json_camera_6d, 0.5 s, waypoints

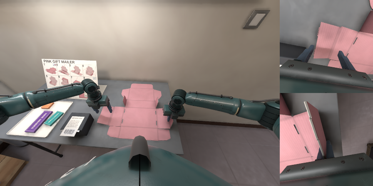R 190 170 597, 0 72 69, 100 5 -4, 3. L -232 117 604, 9 72 68, 100 -5 -7, 80. Base. Head 0 44. Camera 564, 0 -72 -69
{"right": {"position": [0.190, 0.170, 0.597], "rotation": [0.063, -0.691, 0.720, 0.998, 0.048, -0.042], "gripper": 0.003}, "left": {"position": [-0.232, 0.117, 0.604], "rotation": [0.016, -0.688, 0.725, 0.996, -0.053, -0.073], "gripper": 0.080}, "base": [0.000, 0.000, 0.000], "head": [-0.001, 0.768]}

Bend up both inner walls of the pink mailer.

{"right": {"position": [0.197, 0.150, 0.617], "rotation": [0.005, -0.695, 0.719, 1.000, 0.007, 0.000], "gripper": 0.000}, "left": {"position": [-0.235, 0.110, 0.612], "rotation": [-0.007, -0.694, 0.720, 0.996, -0.068, -0.056], "gripper": 0.080}, "base": [0.000, 0.000, 0.000], "head": [-0.001, 0.768]}
